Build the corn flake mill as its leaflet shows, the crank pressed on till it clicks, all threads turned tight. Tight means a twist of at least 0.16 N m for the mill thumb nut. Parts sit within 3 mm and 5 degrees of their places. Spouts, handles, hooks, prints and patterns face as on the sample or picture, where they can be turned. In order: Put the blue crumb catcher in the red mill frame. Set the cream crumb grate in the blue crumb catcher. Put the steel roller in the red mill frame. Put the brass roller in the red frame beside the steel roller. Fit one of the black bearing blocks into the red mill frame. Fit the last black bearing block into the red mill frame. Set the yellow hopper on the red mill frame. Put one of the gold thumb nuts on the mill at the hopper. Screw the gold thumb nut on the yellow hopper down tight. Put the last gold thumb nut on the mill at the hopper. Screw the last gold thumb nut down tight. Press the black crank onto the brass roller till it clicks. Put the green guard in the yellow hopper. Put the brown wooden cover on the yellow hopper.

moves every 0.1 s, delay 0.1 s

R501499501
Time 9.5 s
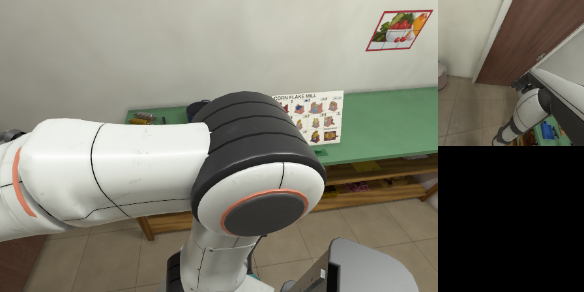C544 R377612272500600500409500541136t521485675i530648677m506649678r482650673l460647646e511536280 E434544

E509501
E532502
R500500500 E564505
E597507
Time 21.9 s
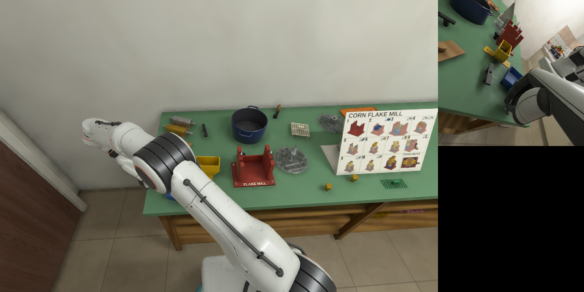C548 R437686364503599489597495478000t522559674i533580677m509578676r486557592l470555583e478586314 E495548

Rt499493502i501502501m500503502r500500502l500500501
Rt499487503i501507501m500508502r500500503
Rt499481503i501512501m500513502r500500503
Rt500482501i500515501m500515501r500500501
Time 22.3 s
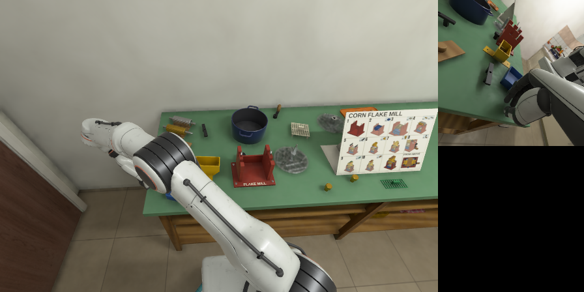C548 R437686364503599489597495478011t521551676i534583677m509583677r486557593l470555584e478586314 E495548

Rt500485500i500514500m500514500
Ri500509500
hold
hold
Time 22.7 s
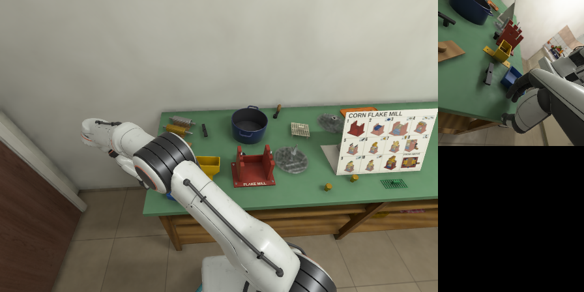C548 R437686364503599489597495478043t521534676i534599678m509599678r486557594l470555584e478586314 E495548

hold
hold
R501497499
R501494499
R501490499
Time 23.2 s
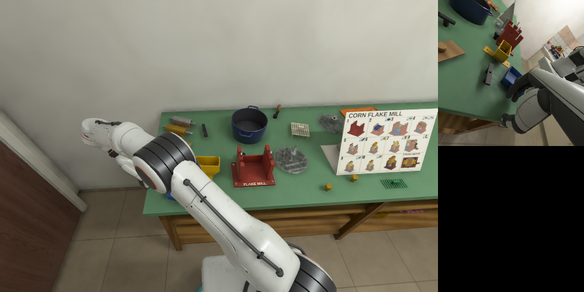C548 R437685364503599489597495478044t521534676i534599678m509599678r486557594l470555584e478586314 E495548

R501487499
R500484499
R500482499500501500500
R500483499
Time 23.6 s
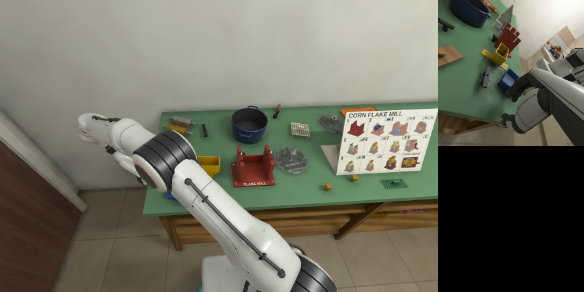C548 R436679364503599489597495478044t521534676i534599678m509600678r486557594l470555584e479583313 E495548

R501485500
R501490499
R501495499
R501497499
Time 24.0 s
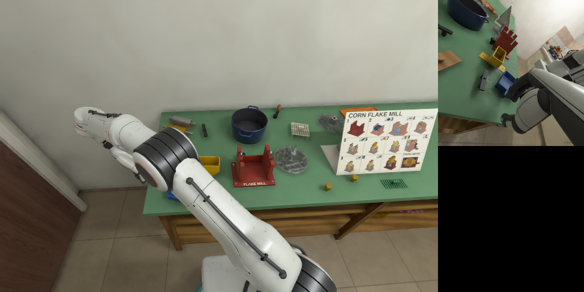C548 R436674364503599489597495478044t521534676i534599678m509600678r486557594l470555584e479582313 E495548

hold
hold
hold
R504495499
R508491498
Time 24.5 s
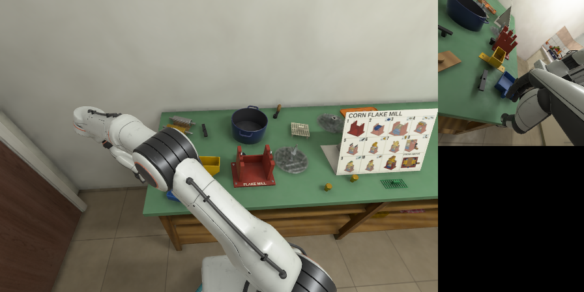C548 R436674364503599489597495478044t521534676i534599678m509599678r486557594l470555584e479582312 E495548

R517489497
R525490496500501500500
R529497495
R527505495499502500500
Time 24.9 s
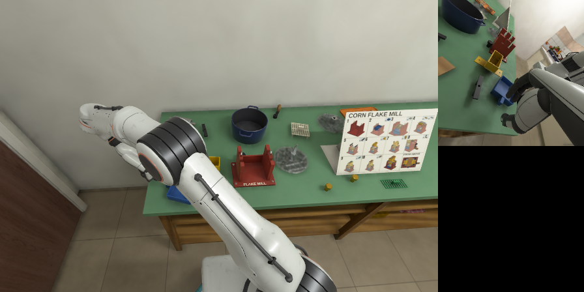C548 R444670363502599489597495477044t521534676i534599678m509600678r486557594l470555584e484574311 E495548

R520509496
R511507498500501499500
R505504499
hold
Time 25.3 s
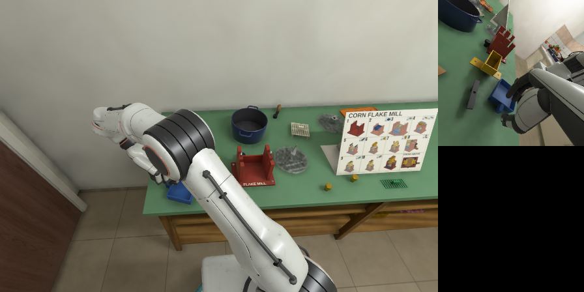C548 R451674362502599489597495475044t521534676i534599678m509600678r486557594l470555584e488569311 E495548

R502500499
hold
hold
hold
R501501499
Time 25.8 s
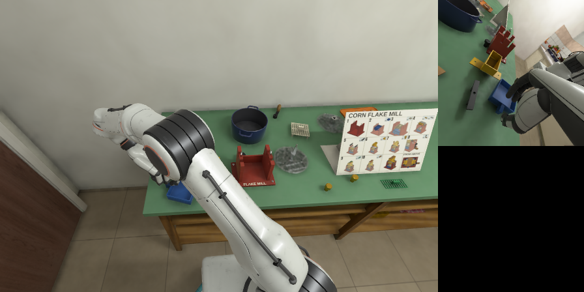C548 R451674362503599489597495475044t521534676i534599678m509600678r486557594l470555584e488569311 E495548

R501504499
R502508499
R502512499
R502515499
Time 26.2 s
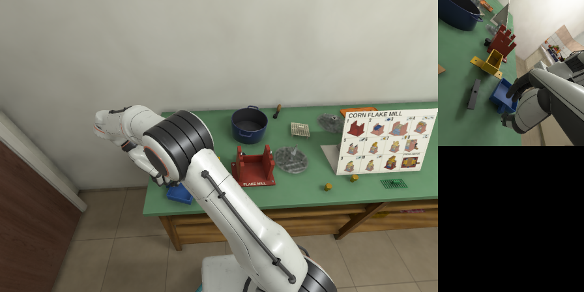C548 R452677362503599489597494475044t521534676i534599678m509600678r486557594l470555584e487570311 E495548

R502516499
R502514499
R502512499t500503500i500498500m500498500
R502508499t500508500i500493500m500492500
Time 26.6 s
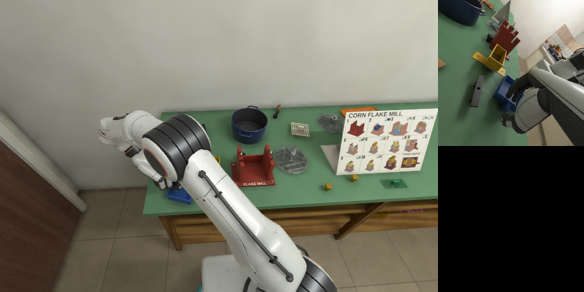C548 R452684362503599488597494475044t521534676i534599678m509600678r486557594l470555584e486573312 E495548

R502505499t500512500i500489500m500489500
Rt500510500i500489500m500489500
Rt500510500i500489500m500490500
Rt501505498i499499499m500498498r500500499
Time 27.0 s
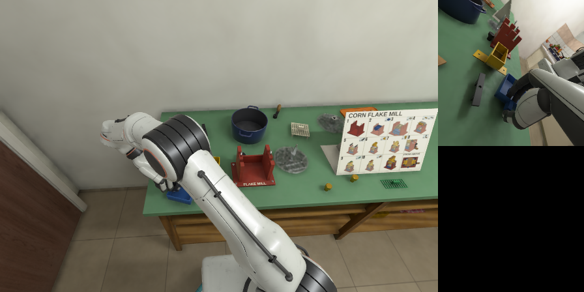C548 R452686362503599489597495475024t521543677i534588679m509588679r486557594l470555584e485574313 E495548

Rt502517494i498495497m499494496r500500496l500501497
Rt503529489i497490495m499490494l501501496
Ri498487496m499488495r500500496
Rt503527491i498485496m500486495r500500496l501501497
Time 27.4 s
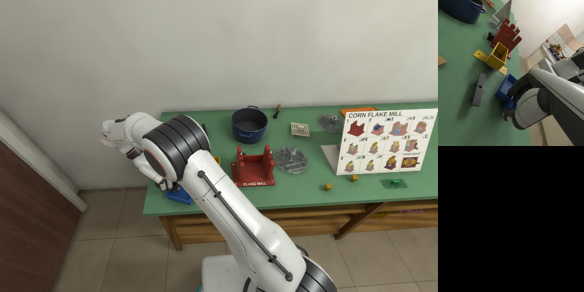C548 R452687362503599489597495475022t522546675i533590677m509589677r486557590l470556581e485574313 E495548

Rr500500496l501501497
Rt502526491r500501496l500501497
Rm499486494r500501496l500501497
hold
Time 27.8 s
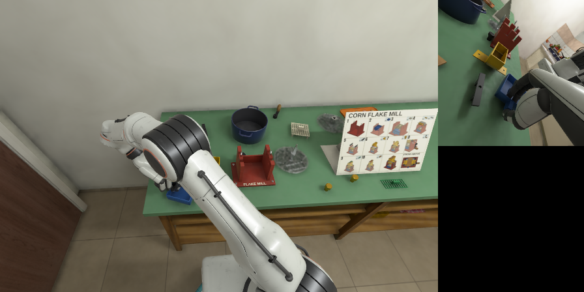C548 R452686362503599489597494475022t522546676i533589678m509589677r486558585l470558577e485574313 E495548

Rr499501496l500501497
hold
R501497500r499501497l500501497
R501494500
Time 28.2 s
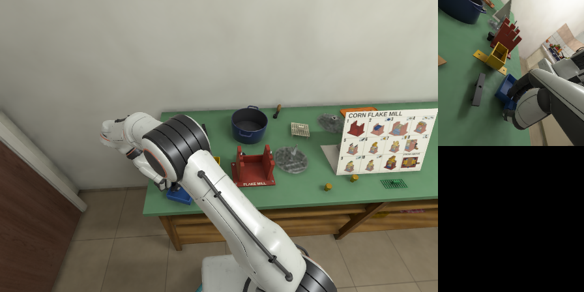C548 R452686362503599489597494475022t522546676i533589678m509589677r486559581l469559573e485574313 E495548

R500490499r500502498
R500486499
R501481499
R501477499
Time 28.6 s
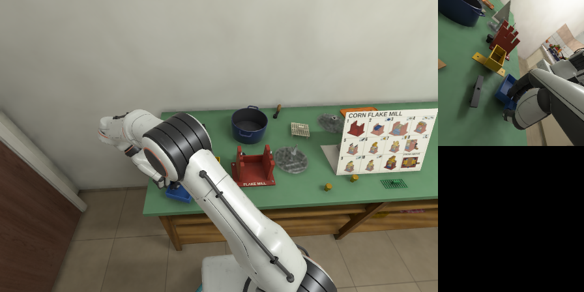C548 R452682362503599489597495475022t522546676i533589678m509589677r486560579l469559572e486572312 E495548

R501476499
R501477499
R501483499
R501488499
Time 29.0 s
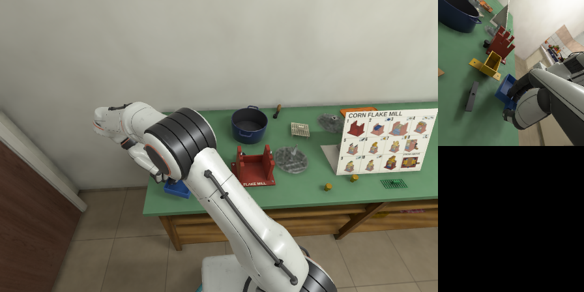C548 R452672362502599489597495475022t522546676i533589678m509589677r486560579l469559572e488568310 E495548

R501494499
hold
hold
hold
B499498500
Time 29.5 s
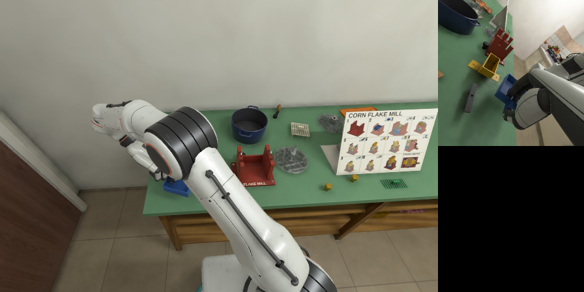C548 R452670362503599489597495475022t522546676i533589678m509589677r486560579l469559572e489567310 E495548

B496490499
B491479499
R503498499 B486469499
B481460499
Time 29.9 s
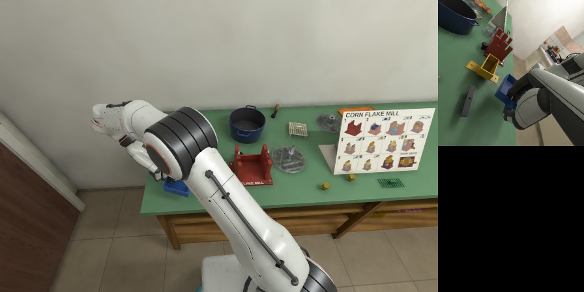C548 R453670362503599488597494475022t522546676i533589678m509589677r486560579l469559572e490567309 E495548

B478452499
B476446499
B474443498
B473441498
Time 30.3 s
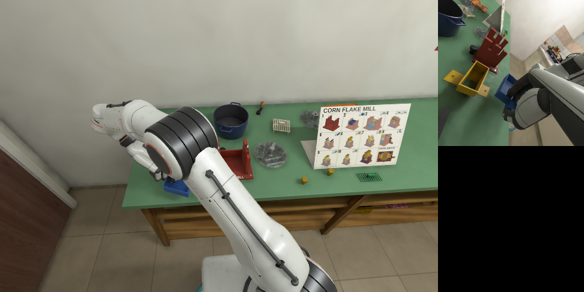C548 R452670362503599489597494475022t522546676i533589678m509589677r486560579l469559572e489567310 E495548

B473442498
B474443498
B477448498
B479454499
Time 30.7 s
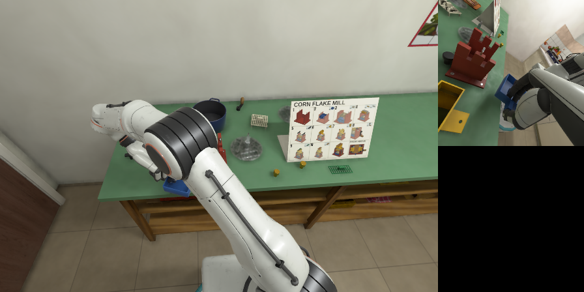C548 R452670362502599489597495475022t522546676i533589678m509589677r486560579l469559572e491567309 E495548

B482461499
Rt501527491r499501500 B486470499
B492480499
B496491500
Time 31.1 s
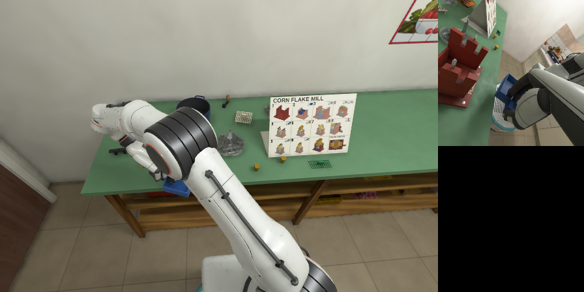C548 R452670362502599489597495475022t521546676i533589678m509589677r486560579l469559572e488567310 E495548

hold
hold
hold
hold
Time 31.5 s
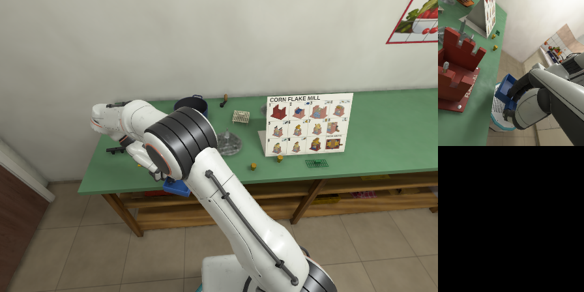C548 R452670362503599489597495475022t521545676i533588678m509589677r485561579l469559572e489567310 E495548

R502497499500498500500
R502496499500495500500
R503494498500492500500
R505492498500488500500
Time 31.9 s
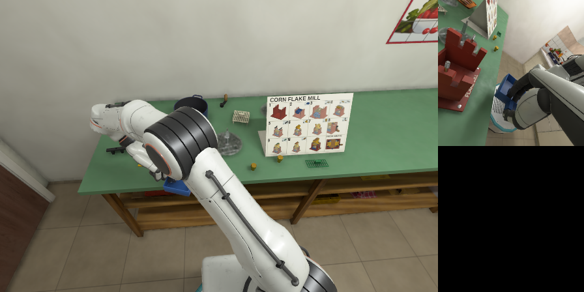C548 R452670362503599489598495479022t521545676i533588678m509589677r485561579l469559572e489567309 E495548

R506491498500484500500
R506491497500482500500
R506492497501482500500
R507492497501482499500
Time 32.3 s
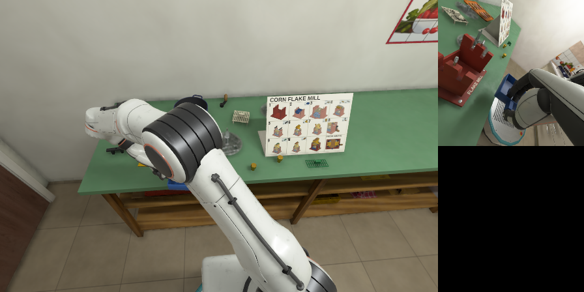C548 R455666361505599489600495505022t521545676i533588678m509589677r485561579l469559572e492559302 E495548

R507493496500482499500
R507495497500482500500
R507497498500482500500
R506497497501482500500
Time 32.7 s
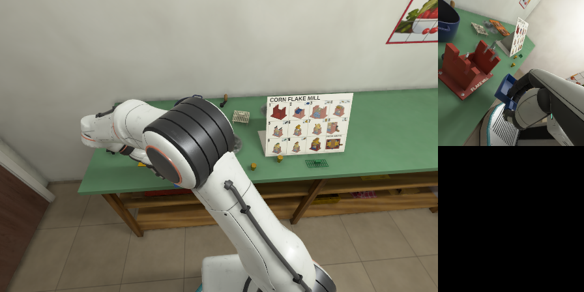C548 R457664361508599491596495529022t521545676i533588678m509589677r485561579l469559572e496554298 E495548

R506497496501482500500
R507498497500482500500
R507499498500482499500
R507499497501482499500
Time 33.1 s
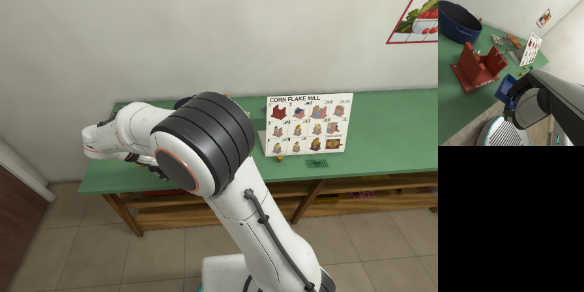C548 R459664360510599494584495554022t521545676i533588678m509589677r485561579l469559572e501548292 E495548

R507498496501482500500
R507498497500482501500
R507499498500482500500
R507499498501482500500
